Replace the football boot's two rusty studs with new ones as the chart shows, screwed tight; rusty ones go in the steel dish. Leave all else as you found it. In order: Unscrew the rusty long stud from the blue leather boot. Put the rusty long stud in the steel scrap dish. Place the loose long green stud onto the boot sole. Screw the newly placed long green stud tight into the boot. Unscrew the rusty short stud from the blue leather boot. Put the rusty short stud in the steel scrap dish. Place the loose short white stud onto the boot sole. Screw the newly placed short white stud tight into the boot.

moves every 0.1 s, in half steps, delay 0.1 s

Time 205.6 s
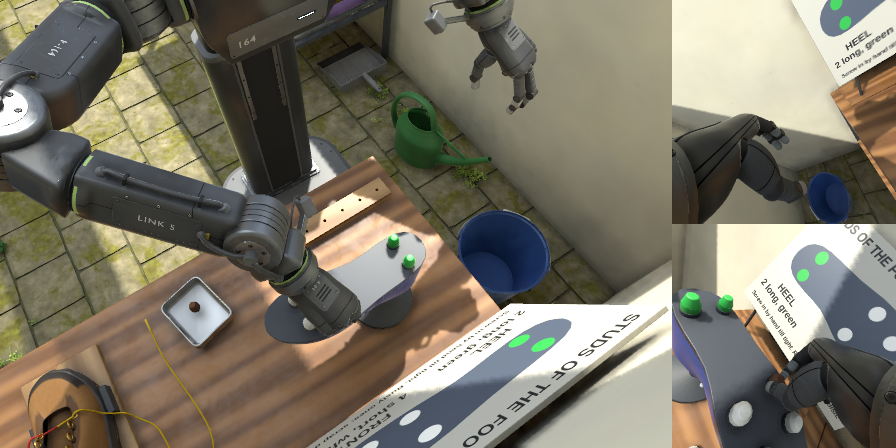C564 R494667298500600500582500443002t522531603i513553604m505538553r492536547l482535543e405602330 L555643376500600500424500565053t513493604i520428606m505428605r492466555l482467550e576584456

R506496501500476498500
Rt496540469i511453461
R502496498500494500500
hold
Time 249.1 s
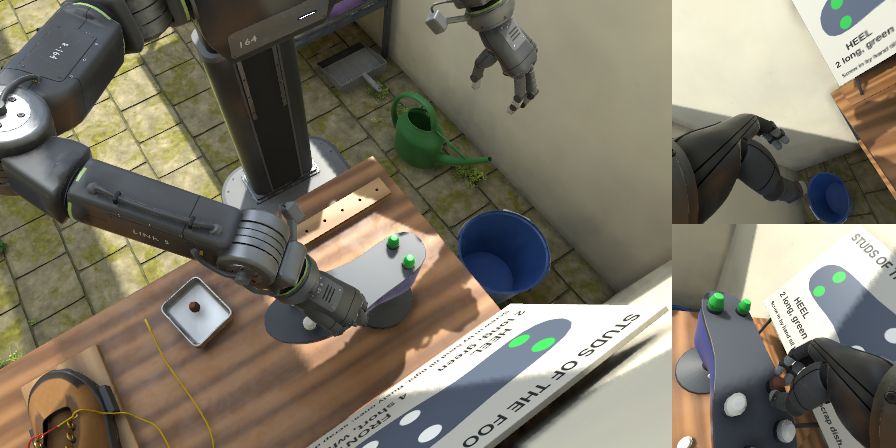C564 R495666298498600501589502455017t513525603i521557606m505552603r491536547l482535543e405602330 L556644376500600500424500565053t513493604i520428606m505428605r492466555l482467550e576584457

R500496502496638498500
R500496500496640498500m500497500e601472505
R500496502496642500500e622468513
R500496502496642502500t500497501i499494499m500504502r500498508l501498507e641454529
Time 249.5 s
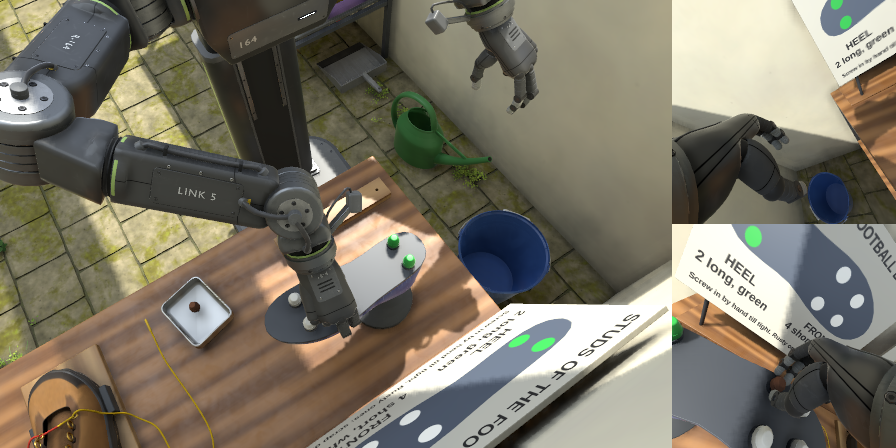C564 R495666299500600502531502405017t513525603i521557606m505552603r491536547l482535543e415598330 L555644376500600500424500565053t513493604i520428606m505428605r492466555l482467550e576584457

R500498502496642502500t501508498i498493498m500501500r500498507e655452546
R500496502494610503500t502518495i498489497m500495498r500499504l500499504e631456550
R500494502494544503500t503528489i498487496m500488495r500500498l500500498e570464536
R496492500496474500500t503525490i498488496l501500498
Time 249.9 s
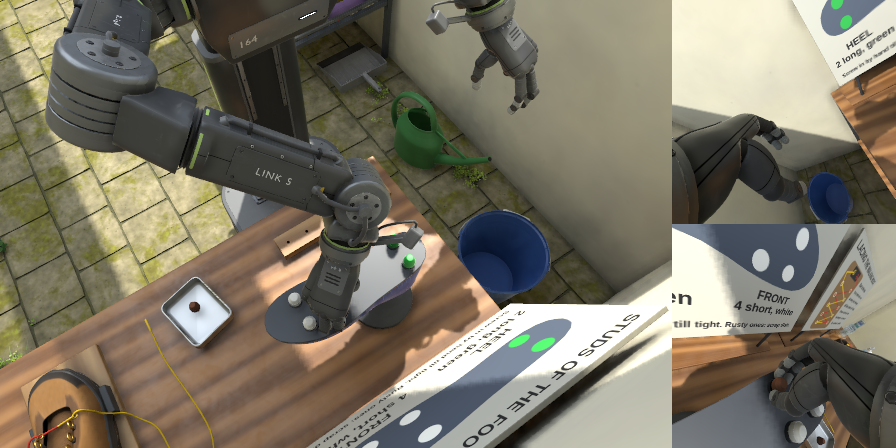C564 R495667299501600502454502411013t513527603i520552604m505552604r492534554l482533549e438590336 L556644376500600500424500565053t513493604i520428606m505428605r492466555l482467550e576584457

R494494499498416500500i498487495m499486494l501501498e435486488
R494496501500382500500t504524489m499485493r500500498l501501498e384522464
R496496500500366500500t504525488m499487494r500500498e355560453
R496496500500360498500r500500498l500500498
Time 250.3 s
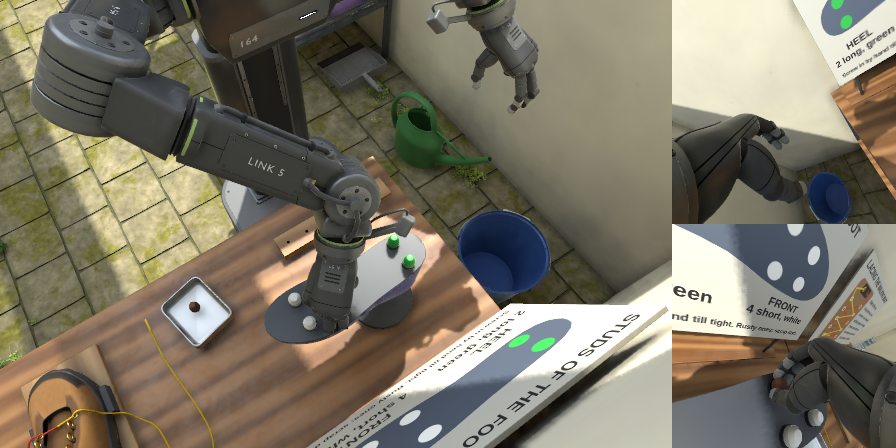C564 R495666299500600501485501401010t513528604i520550604m504551604r492534551l483534546e432588336 L556644377500600500424500565053t513493604i520428606m505428605r492466555l482467550e576584457

R496496498498360496500
R496496500498362496500t501524489m500489495r500501498l500500498
R498496500498368496500
R500494500500372496500t499522491i497489496m501491496l500501499e455564490
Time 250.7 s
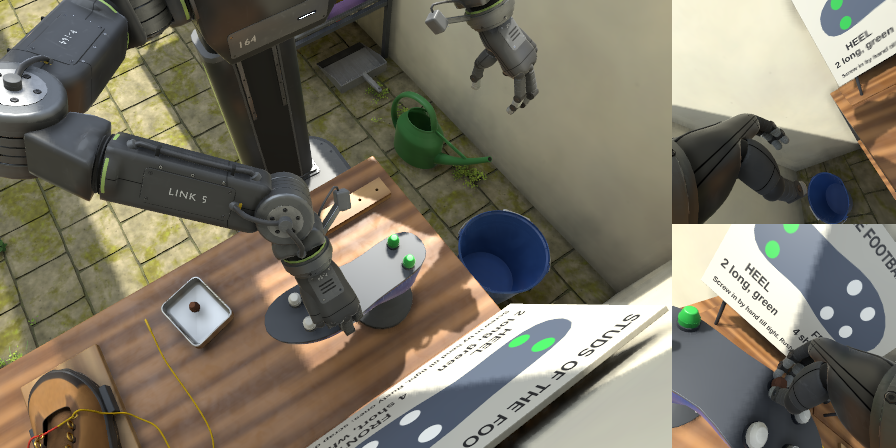C564 R495666299499600501563502422009t515528603i521550604m504550604r492534549l482534544e410597331 L555644376500600500424500565053t513493604i520428606m505428605r492466555l482467550e576584457

R500496498500374496500t499521491r500501499
R498496498500374496500t499520492
R498496498500368496500t499520492i498490496m500491496
R500496500502366496500t499516494i498492497m500493497
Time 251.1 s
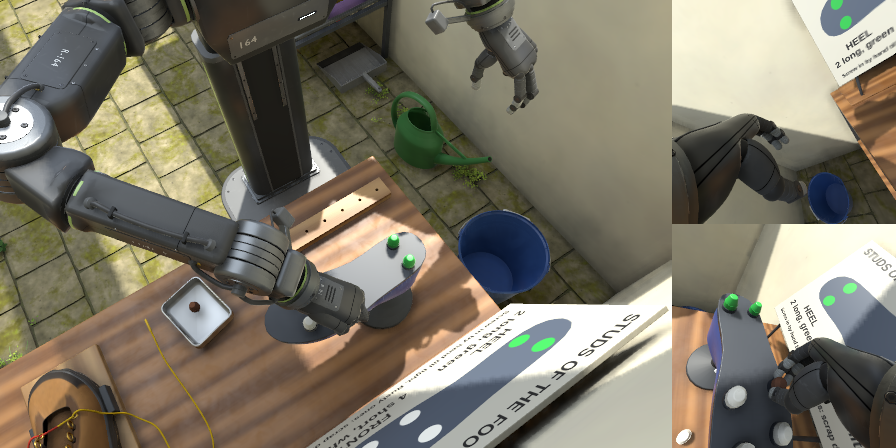C564 R495666299498600500597502477010t515528604i520551605m505550604r492535547l482535543e405609329 L555644376500600500424500565053t513493604i520428606m505428605r492466555l482467550e576584457

R500496502504380496500t499506498i499497499m500497499e586540494
R500496502504410496500t500499500i500499500m500500499
R500496502502482498500t499499500i500501500m500501500
R498496502500556500500t499498500i500501500m500502500e452482504
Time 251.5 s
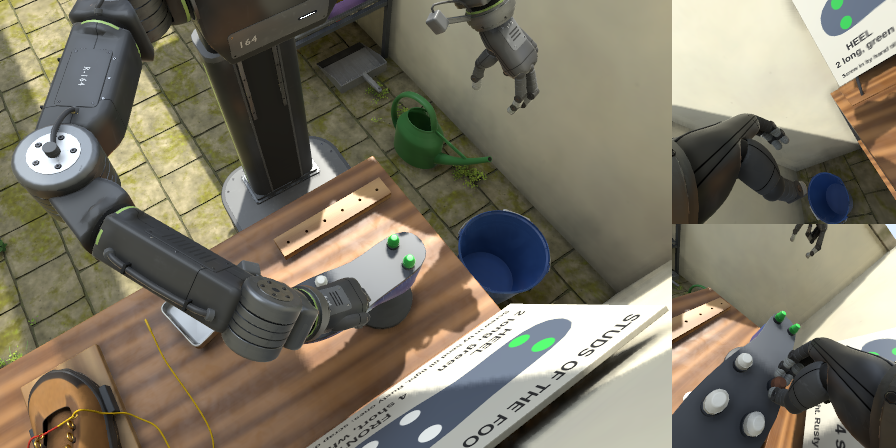C564 R495666298499600500588501548012t515528604i520552605m505551605r492536547l482535543e417617327 L556644376500600500424500565053t513493604i520428606m505428605r492466555l482467550e576584457

R496498502498610500500t499498500i500502500m500503500
R496498504500632500500m500502500
R499498506500632496500e453424516
R501496506500626496500i499500499
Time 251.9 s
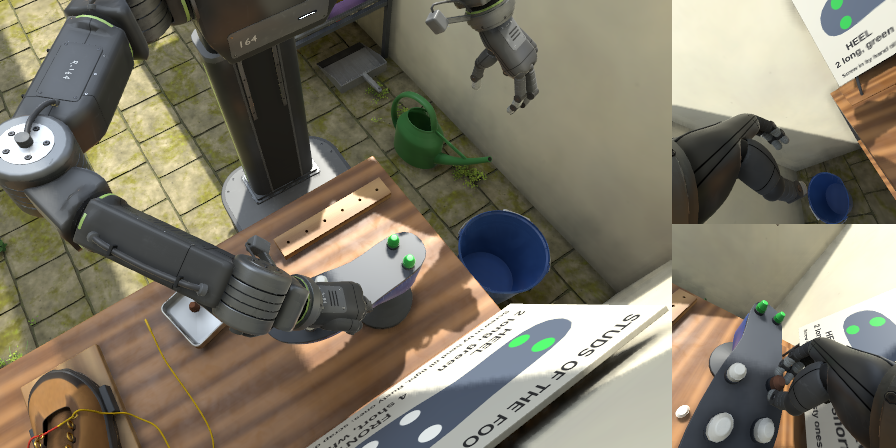C564 R494666298498600499600502508018t515524604i520555605m505554604r492536547l482535543e407612328 L555644377500600500424500565053t513493604i520428606m505428605r492466555l482467550e576584457

R501498506500622496500r500500501e507440511
R501498506500624496500t499499500m500501500l500499501e522470504
R500496502498632496500r500498505l500498504
R500496500496638498500i500500501m500501501r500500504
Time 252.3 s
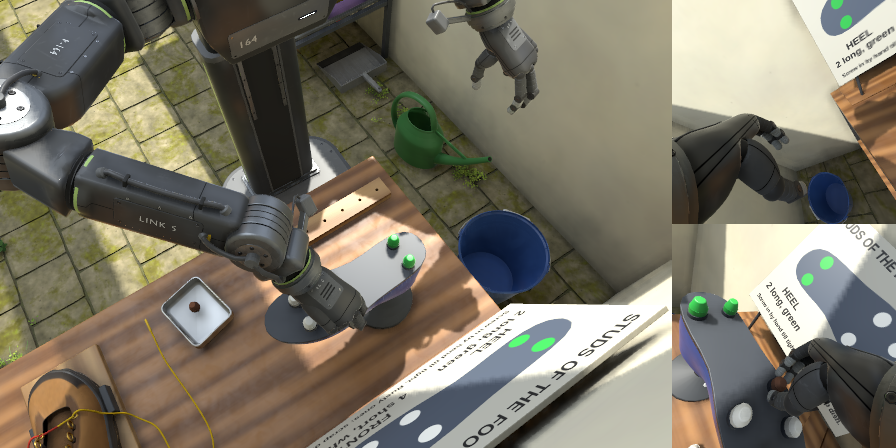C564 R495666299498600501584502447018t515524604i520555605m505554604r492536548l482535543e406601330 L556644376500600500424500565053t513493604i520428606m505428605r492466555l482467550e576584457

R500496498496640500500r500500503l500500503e599480501
R502498500496640500500t499499500r500500503l500500501e624466513
R500498502496640502500t499504501i500497500m501496500r500499504l501500503e643446531
R498496502496640504500i500495500e657444548
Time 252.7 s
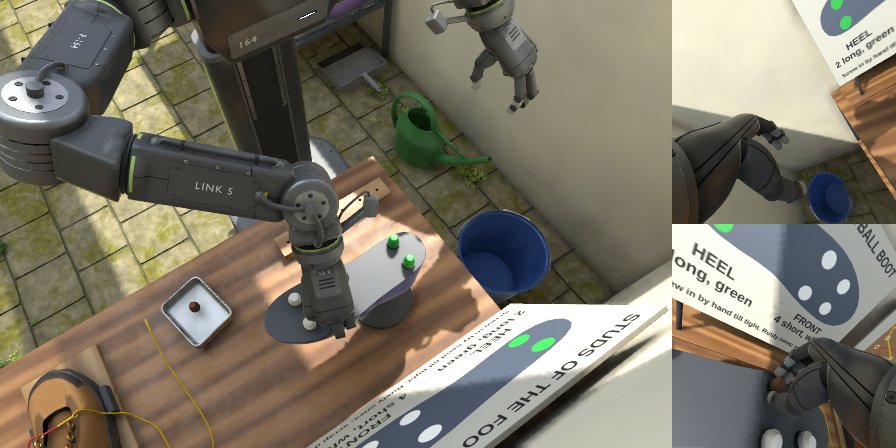C564 R495666299501600502521502402020t514523604i520556605m505555605r492535552l482533547e420598331 L555644376500600500424500565053t513493604i520428606m505428605r492466555l482467550e576584457

R498494502496620504500e639456552
R500492502496578502500t500505498i500498499m500498499l500500501
Rt502512496i499495498m499495498r500500498l500500499
Rt502513495m499494497l500500498
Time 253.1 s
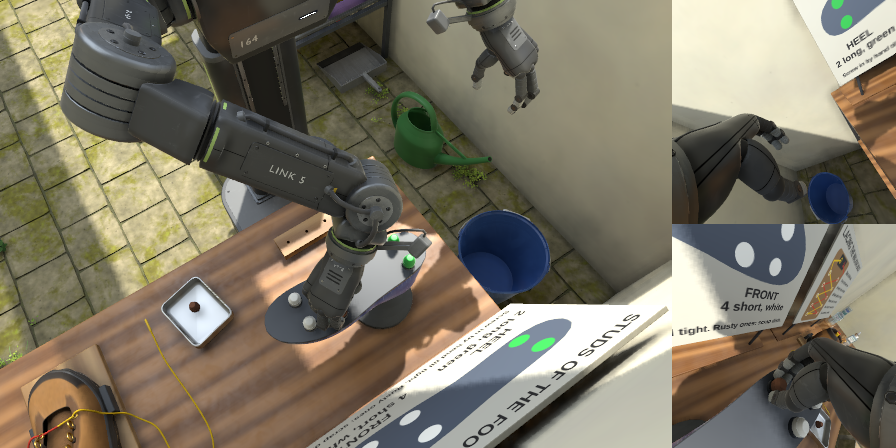C564 R495666299501600500444501417015t512525605i520552606m506553606r492534555l483533550e441590337 L556644377500600500424500565053t513493604i520428606m505428605r492466555l482467550e576584457

Rt502514495i499494498m499491496r500500497
Rt503522491i499490496m499488494l500500498
R496496502500498500500t503525489i498488495m500487493r500500498l500500498
R496496500500480500500t503526488i498487495m500485493r500500498
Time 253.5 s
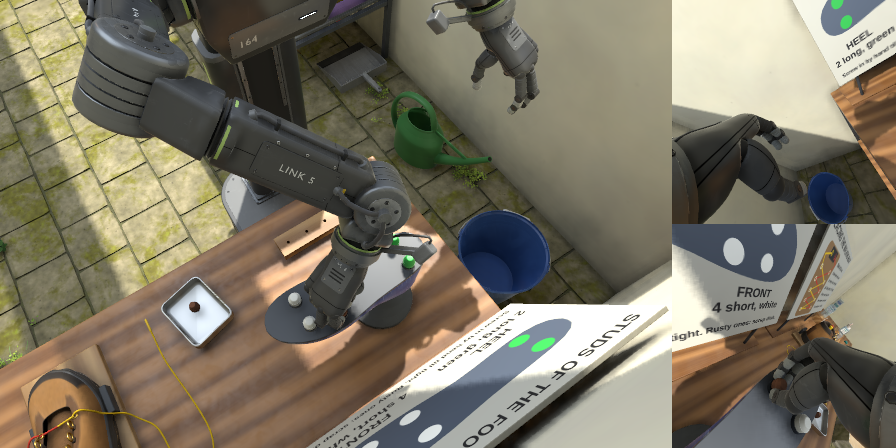C564 R495666299500600500440500420011t513527604i520550605m504551605r492534552l482533547e443589338 L556644377500600500424500565053t513493604i520428606m505428605r492466555l482467550e576584457

R496496500500454500500r500500498l501501498
R496496500500420500500m499486493r500500498
R496498502500390500500t501524490i498490497m499487494r500500498l500501498e399504473
R496498502500370500500t500521492i498492497m499490495r499500498l500500498e366538460
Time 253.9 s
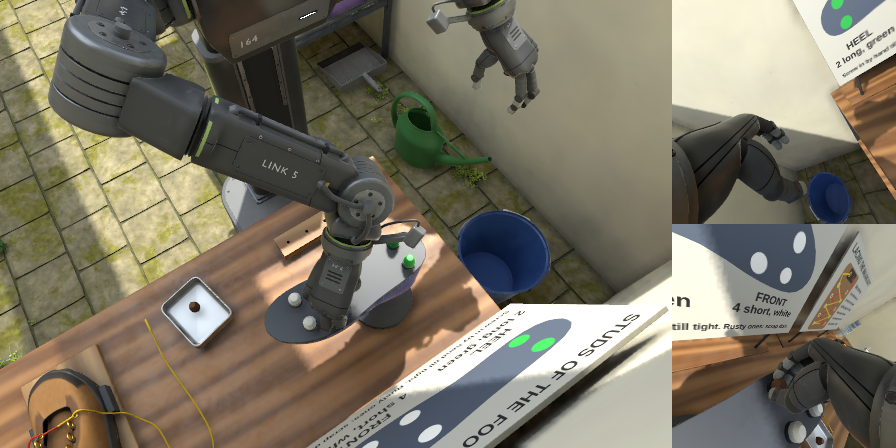C564 R495666299500600500459500409010t514527604i520549604m506551605r492534550l483534545e438588337 L556644377500600500424500565053t513493604i520428606m505428605r492466555l482467550e576584457

R496498502500362498500t499517494i499494498m499492496r499500498e353570457
R496498500500360498500t498513496i499495498m499493497r500501498l500501499
R496498500500360498500t498510497i499496499m500494498r500501499
R496498500500364498500t497510497
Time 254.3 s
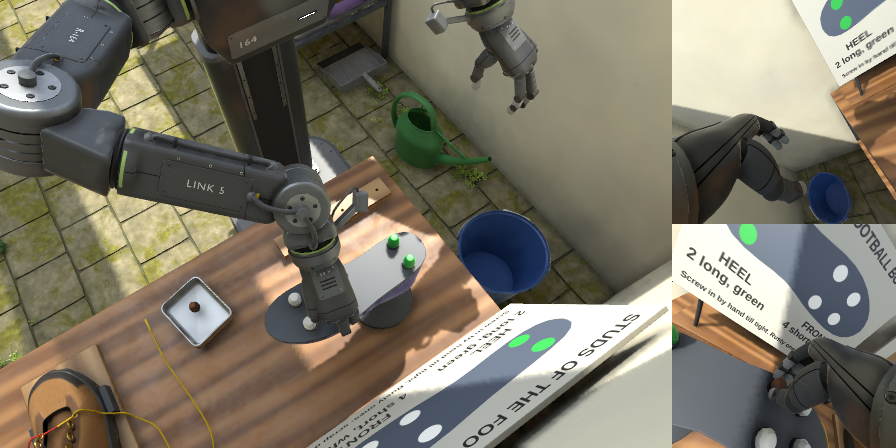C564 R495666299499600501545502411011t514527604i520550605m505551605r492534548l482535543e416595331 L555644376500600500424500565053t513493604i520428606m505428605r492466555l482467550e576584457

R496498500500370496500m500493497r500501499
R498498498500374496500t498511496i499494498
R498498498500374496500t499512496m499492496e495586484
R498498498500370496500t499513495m499491496r500501500
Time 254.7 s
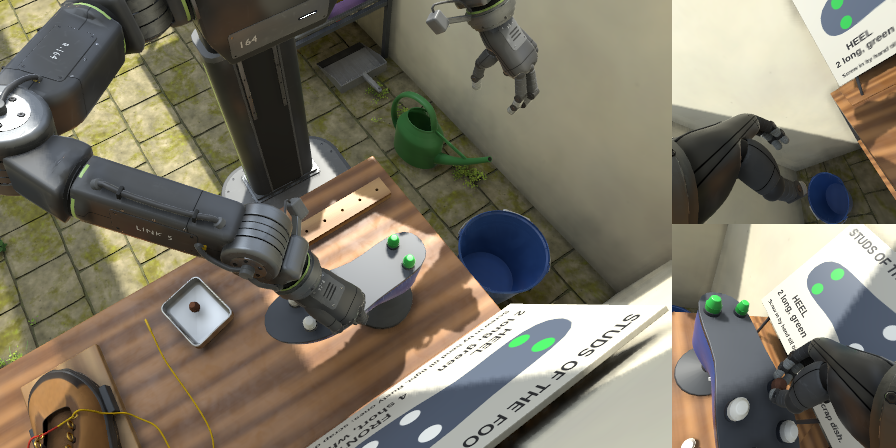C564 R495666299497600500594503467012t513527604i520551605m505552605r492535547l482535543e405603330 L556644377500600500424500565053t513493604i520428606m505428605r492466555l482467550e576584457

R498498498501364494500t499517494i499492497m500490496
R498498500503372494500t499509497i499495498m500495498e583550488
R500498502503392494500t499500500i500499500m501500500r500499500
R500496504504442496500t500498500i499500500m500501500
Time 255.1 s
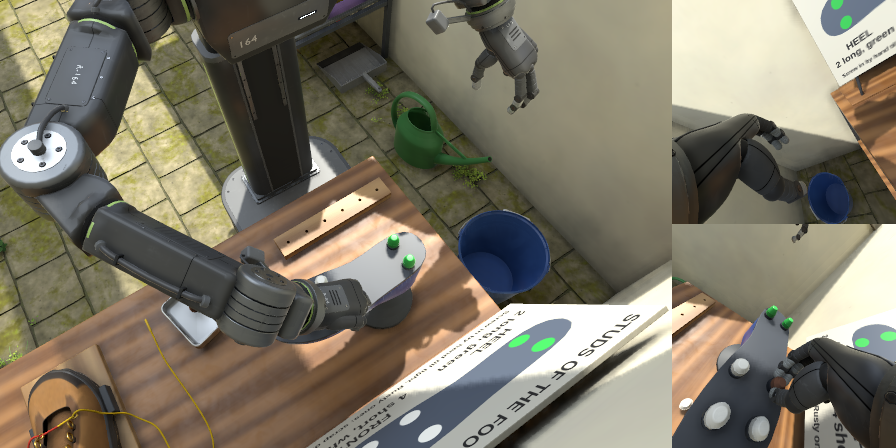C564 R495666298498600499594502533011t514528604i520552605m505551605r492536547l482535543e412616327 L556644377500600500424500565053t513493604i520428606m505428605r492466555l482467550e576584457

R498498502502520498500t500497500i500501500m500502500
R496498502500586500500t500498500i500501500m500503500e434472504
R496498502498624502500t500498500i500502500
R496498504500634498500m500502500
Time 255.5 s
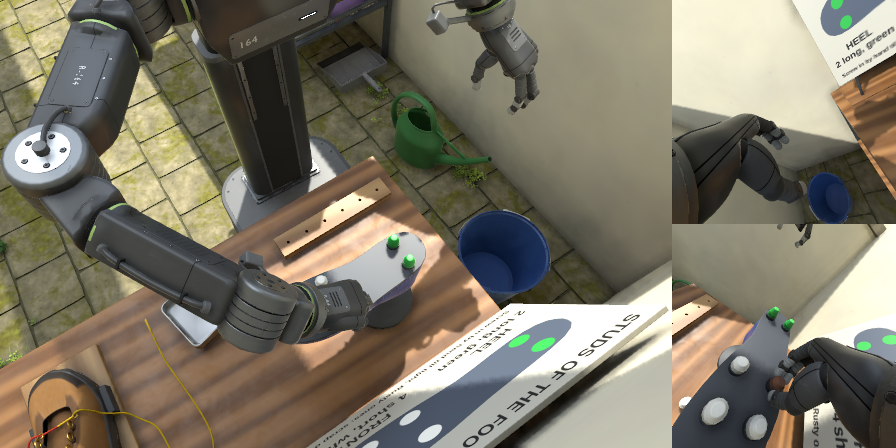C564 R495666298499600500596502529017t514524604i520554606m505554605r492535547l482535543e412616327 L556644376500600500424500565053t513493604i520428606m505428605r492466555l482467550e576584457

R500496504500630496500i499500499e467418517
R501496506499622494500e493426515
R501496506500622496500e515442511
R500498504498628496500
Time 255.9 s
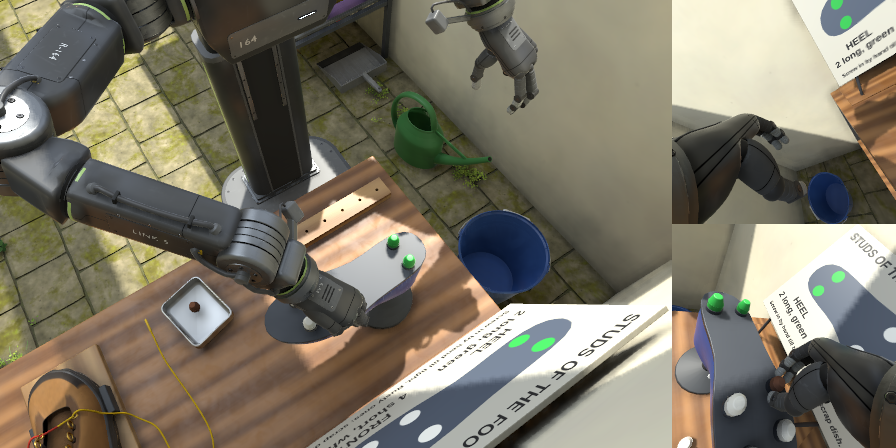C564 R494666299499600501589502454019t514523604i520555605m505555605r492535547l482535543e405604330 L556644376500600500424500565053t513493604i520428606m505428605r492466555l482467550e576584457

R502496502498634498500
R502496500496638498500e591474502
R502496500496640500500r500500501l500500501e613472508
R500498500496642502500t499501500m500498500r500499508l500498507e632464520
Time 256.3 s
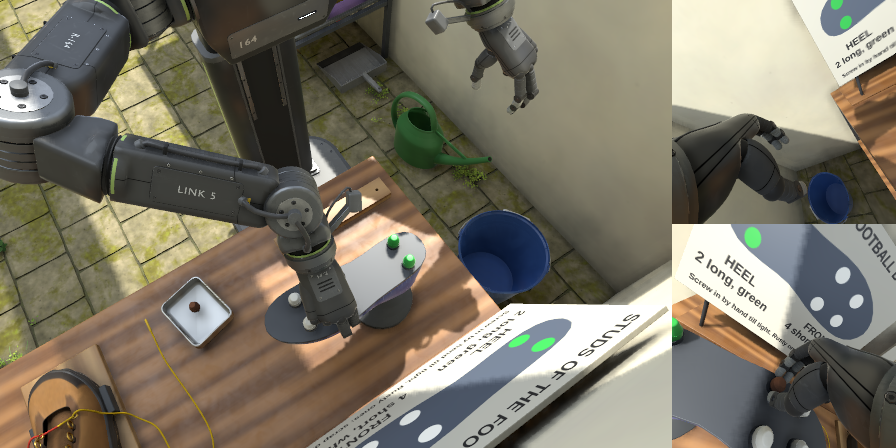C564 R495666299501600502531502405020t514523604i519555605m505555605r492535547l482535543e413598330 L555644376500600500424500565053t513493604i520428606m505428605r492466555l482467550e576584457

R500498502496640502500t499504500i500497500m500496500e648456537
R498496504496632504500m500496500e649456551
R500494504496578502500t500499500e603460545
R500492502498510502500t500503499i500501500
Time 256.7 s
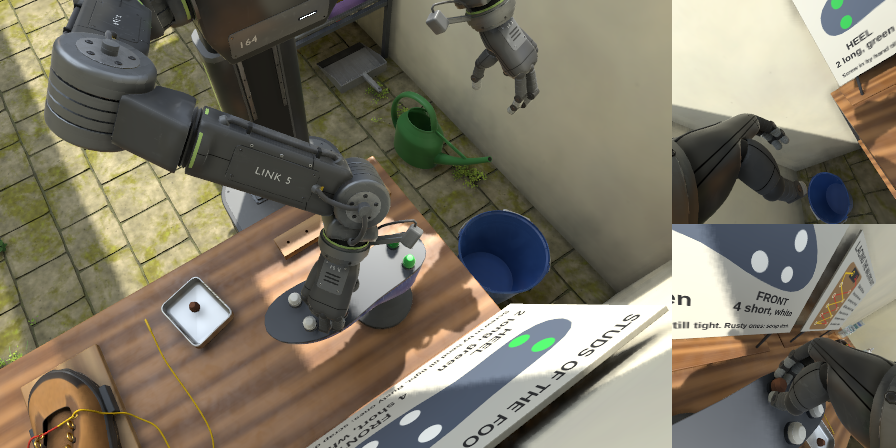C564 R495666299501600501454501411015t512524605i519553605m505552605r492534555l482533550e435591335 L556644377500600500424500565053t513493604i520428606m505428605r492466555l482467550e576584457

R496496500500440500500t501513496i500497499m500495497r500500499l500500499
R494498503500396500500t502522492i499492497m499490495r500500497l501500498e407502474
R496498502500372500500t502522492i499491497m499489495e368540458
R496498502500362500500t501523490i499491497m499489495l501500498e353570455
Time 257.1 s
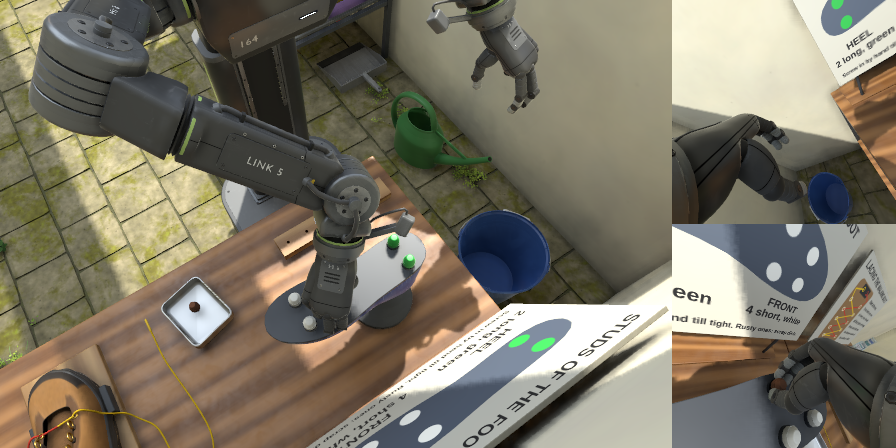C564 R495666299500600501485501401011t514528604i520551604m505551605r492534553l482533549e434587337 L556644377500600499424500565053t513493604i520428606m505428605r492466555l482467550e576584457

R496496498500360498500t501524489i498489496m500487494r500500498l500500498
R496496498498360498500r500500498l500500498
R496498498498364498500t500523490r500500498l500500498
R498498498498370496500t499523489r500500498l500500498
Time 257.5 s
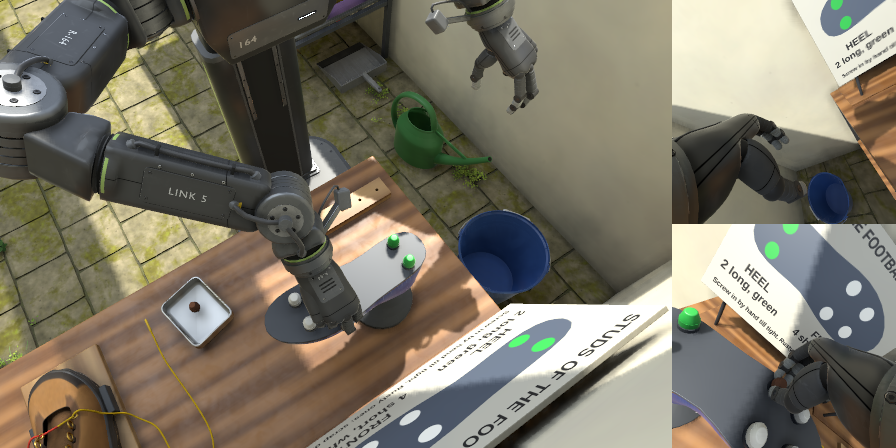C564 R495666299499600501562502422010t516529603i519551604m504551605r492534551l482533546e412596331 L555644376500600500424500565053t513493604i520428606m505428605r492466555l482467550e576584457

R498496498500374496500e467574487
R498496498500374496500t498522490r499500498l500501498
R498496498502370496500
R500498498502366496500
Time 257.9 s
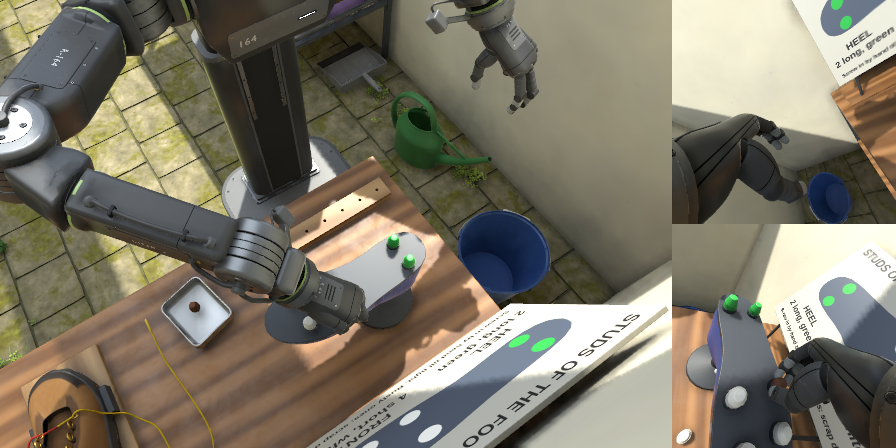C564 R495666299498600500599502485010t516529603i519551604m504551605r492534549l482534544e405607329 L555644377500600500424500565053t513493604i520428606m505428605r492466555l482467550e576584457

R500498500503372494500t498512495i499494498m500493497e585552488
R500496500503392494500t500501500i500499500m500499500r501500501l500499501
R500496502502442496500t500499500i500501500m500501500
R500498502500520498500t499499500i500501500m500502500e484492501
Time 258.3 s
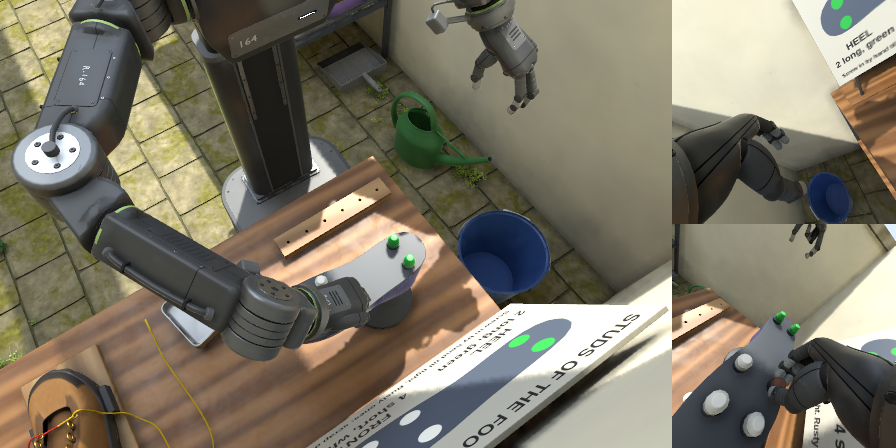C564 R495666299499600500588501548011t516528603i520552605m504551605r492534548l482534544e415617327 L556644377500600500424500565053t513493604i520428606m505428605r492466555l482467550e576584457

R498498502500586500500t498499500i500502500m500502500
R496498502500624500500t498499500m500502500
R498498504500632498500e439430516
R500496504500628496500
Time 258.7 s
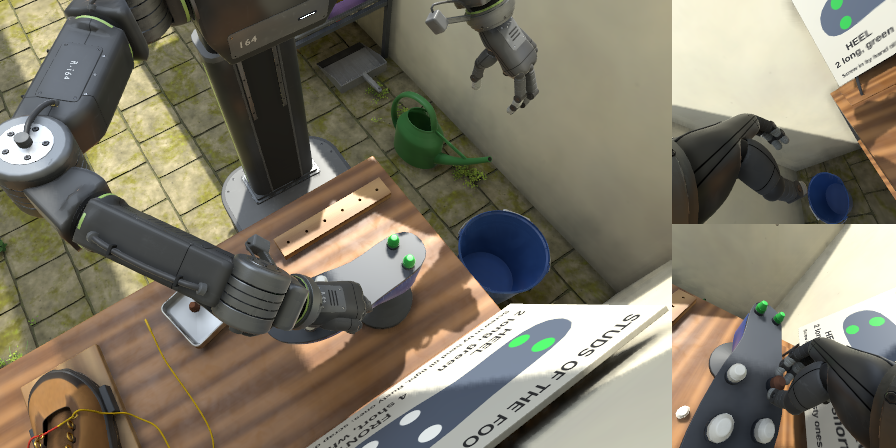C564 R495666298498600499598502518016t516526604i520555605m504554605r492534549l482533545e409613328 L555644376500600500424500565053t513493604i520428606m505428605r492466555l482467550e576584457

R501496506500622496500e497420516
R501498506500622496500e513460507
R500498504498628498500i499498500
R500496500498634498500t500499500i500499500m500501500r499500501l500500501
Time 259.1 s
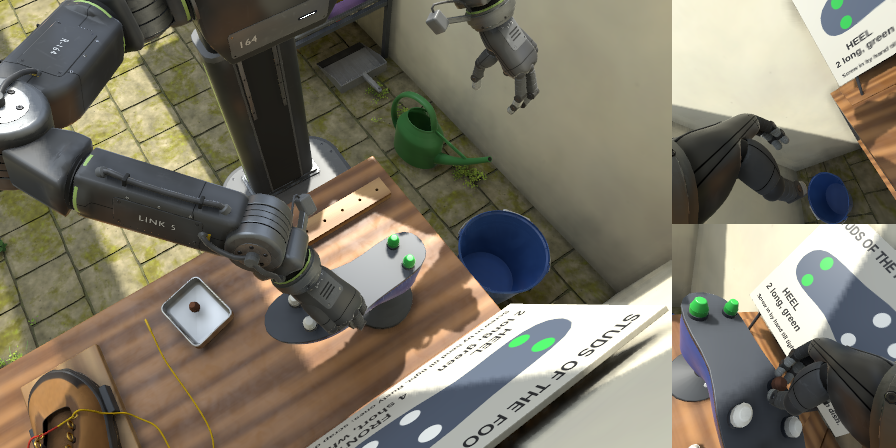C564 R494666299499600502579502439017t515525604i520555605m504554605r492534549l482533545e405601330 L556644377500600500424500565053t513493604i520428606m505428605r492466555l482467550e576584457

R502494498496638498500e588480500
R500496498496640500500e611474506
R500498500496642502500t497500500i500499500m501498500r500500506l501500505e634458520
R500498502496642502500t498501500i499500500m501500500r500500505e650446539
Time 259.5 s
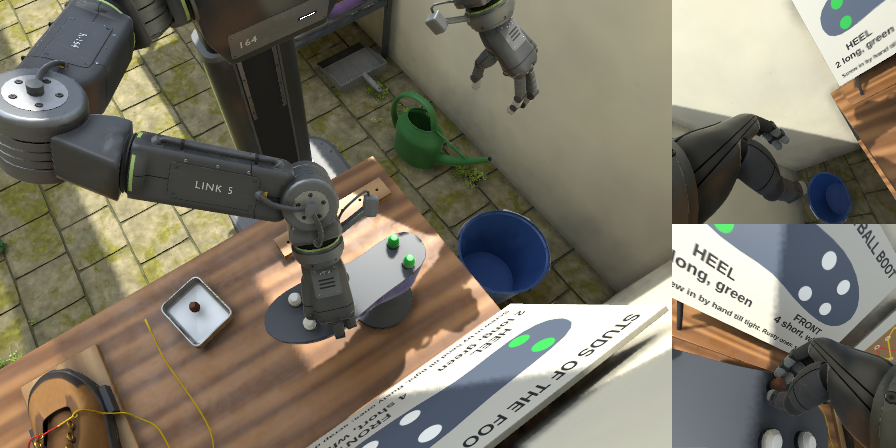C564 R495666299501600502521502402018t515524604i520554605m504555605r492534550l482533545e417598330 L555644376500600500424500565053t513493604i520428606m505428605r492466555l482467550e576584457

R498496502496636504500t499510498i499496499m500496499r500500503l500500503e656448554
R500492502496598504500t501520493i499491497m500492496r500501498l500500498
R500492502496554502500t503527488i499487495m499488494r500500497l500500498e567486528
R498494500l501500498
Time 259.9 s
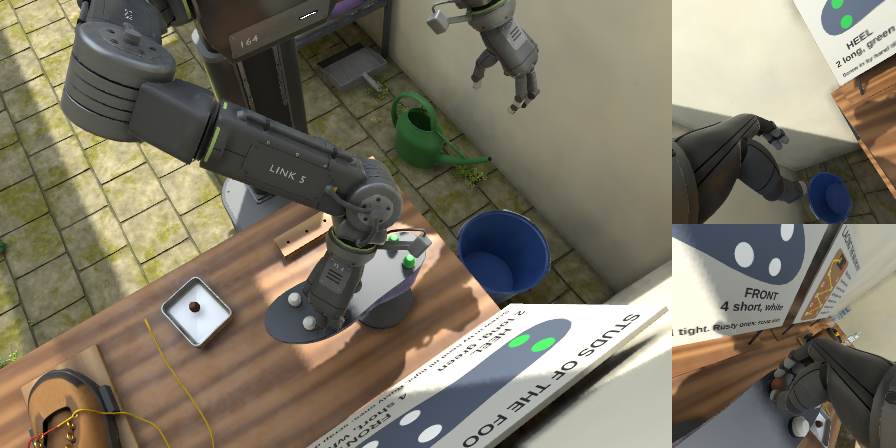C564 R495666299501600500444500417012t511527603i520552604m505552604r492534553l482533548e440590337 L556644377500600500424500565053t513493604i520428606m505428605r492466555l482467550e576584457

Rt506525489i498488496m500489495r500500498l501501498
R496494500500502502500r500500498
Rt506525489r500500498l500500498
Rt506526488m499491496r500500498l500500498
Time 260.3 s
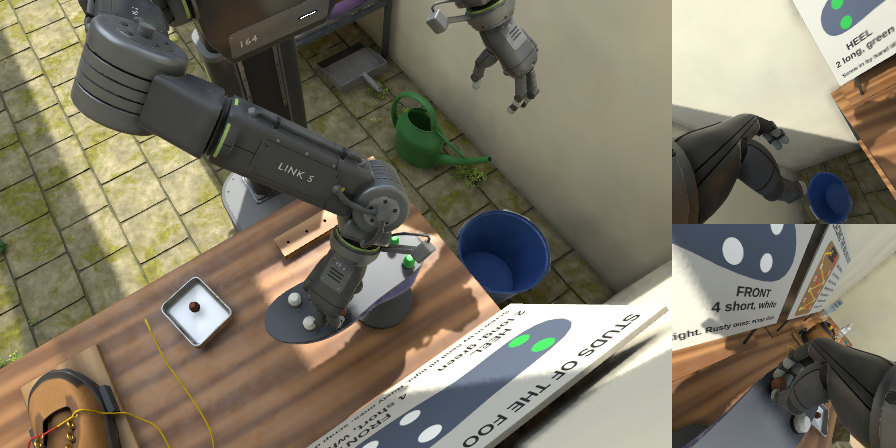C564 R495666299500600499440500420011t511528604i520551605m505550603r492534551l483534546e443589338 L556644377500600500424500565053t513493604i520428606m505428605r492466555l482467550e576584457

R498494500500490500500
R498494500500468500500t506525489r500501498l500500498
R498494498500438500500
R496496498502404500500t506524490m501492497l500501499
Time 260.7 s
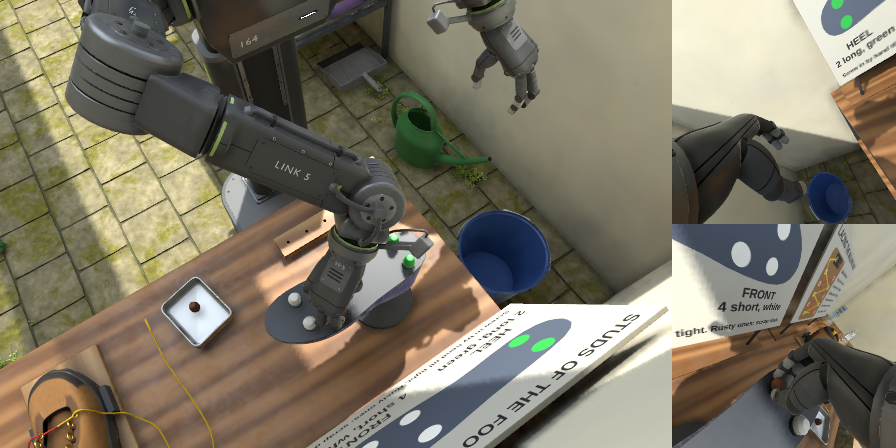C564 R495666299500600499448500414010t512528604i520551605m504550603r492534549l482534544e442588338 L556644377500600500424500565053t513493604i520428606m505428605r492466555l482467550e576584457

R498496500502378500500e382522465
R500496500500364500500t504523490i498489496m501494498r500501499e353564453
R500496500500360500500t503521491l500501499
R498496500498360498500t502519492i498489496m500494497
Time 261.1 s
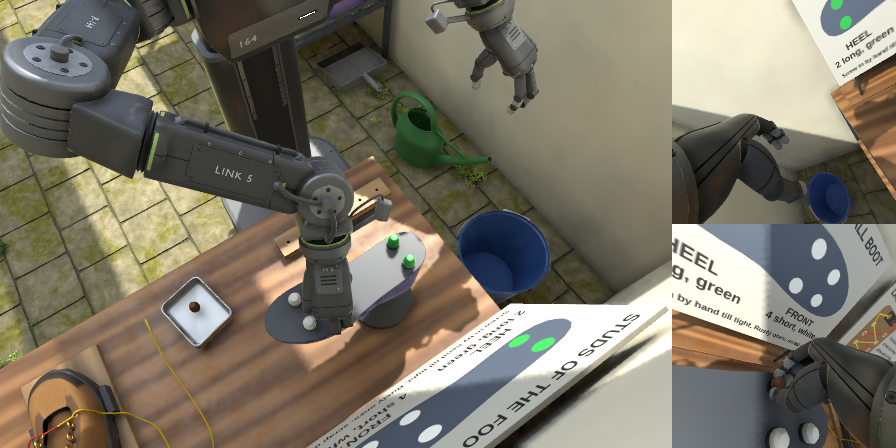C564 R495666299500600501506501400011t514528604i520552605m505550604r492535548l482535543e424591333 L555644377500600499424500565053t513493604i520428606m505428605r492466555l482467550e576584457

R500496500498362498500t502518493i498490496r499501499
R500496502500368498500t501518493m500495498
R500496500500374498500
R500496500500380496500t501521491i499488495m500493497
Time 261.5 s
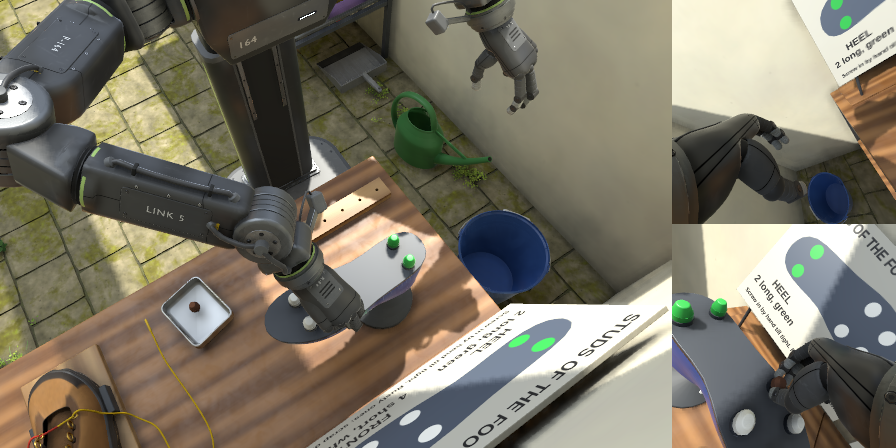C564 R495666299498600501582502443011t514528604i519552605m505551604r491536547l482535542e407599331 L555644376500600500424500565053t513493604i520428606m505428605r492466555l482467550e576584457

R500496500500380496500t502524490i499486495m500491496e509570485
R500496502500376496500t502526488i498484494m499490495
R500496504500368496500
R500498504502378496500t501524489m500491496
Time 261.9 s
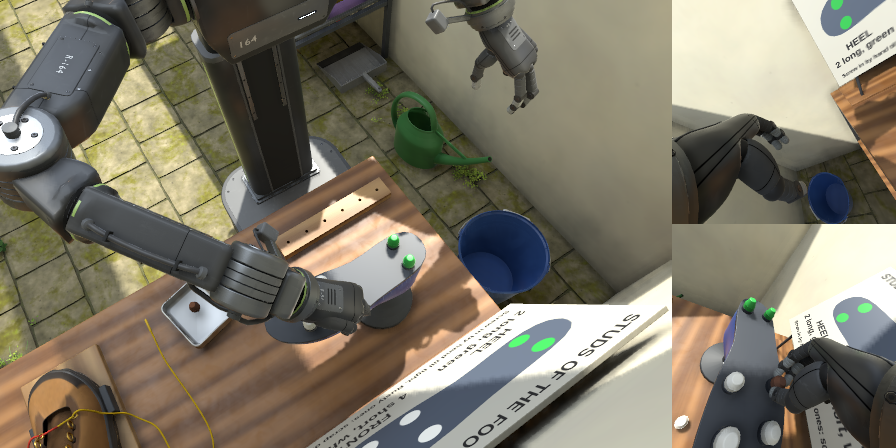C564 R495666298498600500600502501010t514529604i521552605m505550604r491536547l482535542e407610329 L555644376500600500424500565053t513493604i520428606m505428605r492466555l482467550e576584457

R500498504502398496500t501523490
R501492506502432498500
R499484506t501522491i498485495m500492497e542498500
R498470504t501520492i498486495m499493498e522480502
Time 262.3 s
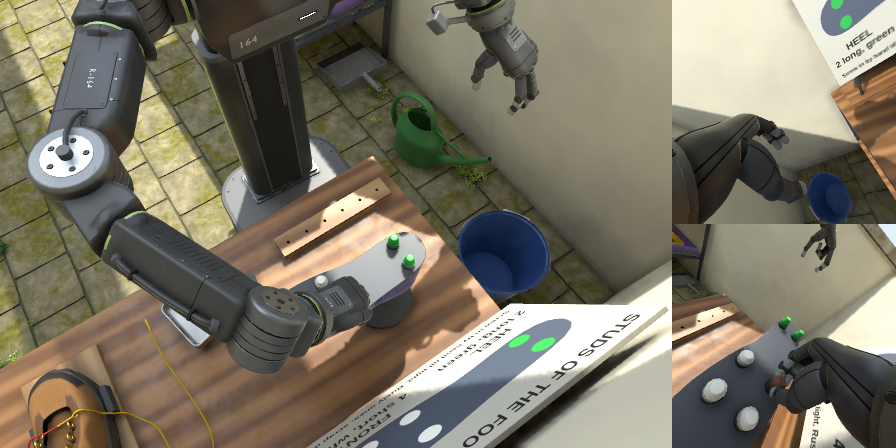C564 R495665298501600500579499562010t514528604i520552605m505550604r491536547l482535542e419618327 L556644376500600500424500565053t513493604i520428606m505428605r492466555l482467550e576584457

R496458502t501519493i498488496m499494498e512476501
R498462502t501516494i497489496
R498476502500500502500t502513496i497491497m500495498
Rt502511496i498492497m501496498
